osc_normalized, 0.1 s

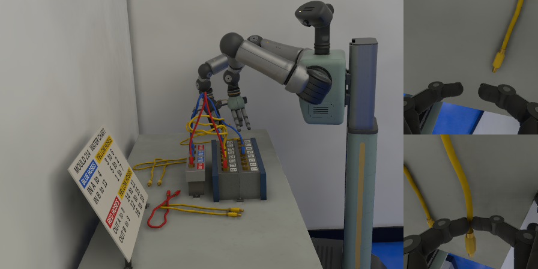R 558 -184 35, -35 23 -91, 28 -90 -33, 0, tips 0 -11 129, 23 84 142, 0 7 132, -23 84 143. L 426 -65 85, -12 0 -99, 42 -90 -5, 17, tips 0 18 129, 23 -102 129, 0 -16 131, -23 -101 131. Base. Camera -31 2055 726, 28 -91 -30, -96 -27 -5

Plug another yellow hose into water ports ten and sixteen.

[0.000, 0.000, 0.000, 0.000, 0.000, 0.000, 1.00, 0.000, 0.000, 0.000, 0.000, 0.000, 0.000, 0.000, 0.000, 0.000, 0.000, 0.000, 0.000, 0.062, -0.038, -0.041, 0.000, 0.000, -0.037, 0.73, 0.000, 0.000, 0.000, 0.000, 0.000, 0.000, 0.000, 0.000, 0.000, 0.000, 0.000, 0.000, 0.000, 0.000, 0.000]
